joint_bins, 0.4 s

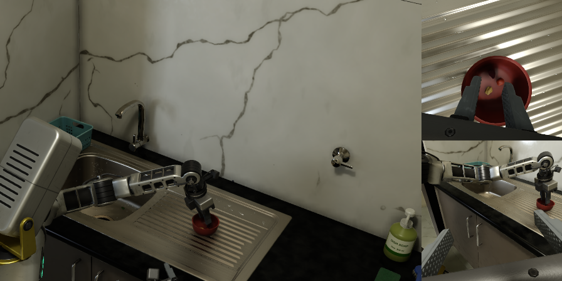R joints 42 29 -8 121 -68 83 -40, 348 -67 1080, -8 97 -22, 96 14 26, 110. L joints 67 43 -42 69 -130 94 31, 600 398 894, 32 12 -94, 36 -93 0, 30. Torso joints 314. Camera 223 -1062 2021, 21 85 -48, 98 -19 10

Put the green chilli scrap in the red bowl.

128 128 128 128 128 128 128 255 136 138 132 141 134 144 129 69 128
